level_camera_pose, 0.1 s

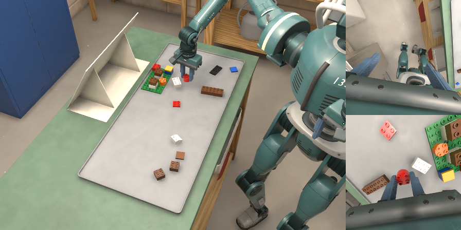R 59 1010 1145, 0 100 0, -84 0 55, 30. L 394 685 509, 0 100 0, -56 0 83, 110. Base. Camera 1089, 0 74 67, 100 0 0
R515752536500600500416500555030 L598671377500600500444500583110 B500500500

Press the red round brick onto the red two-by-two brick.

R505751545500600500413500549001
